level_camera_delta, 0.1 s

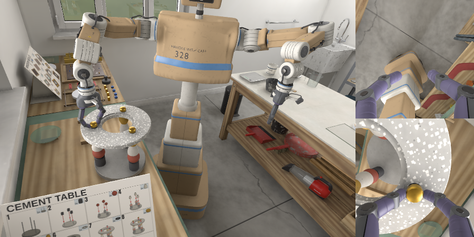R -307 566 709, 0 100 0, -69 0 -72, 24, tips 0 -21 146, 0 20 146. L 472 532 787, -1 100 0, -51 -1 -86, 42, tips 0 29 146, 0 -29 146. Base. Camera 1634, 5 59 81, 100 -8 0

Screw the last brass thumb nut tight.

R500498500500500500485t500511496i500484494 L500500500500500500501t500500500i500500500 B500500500
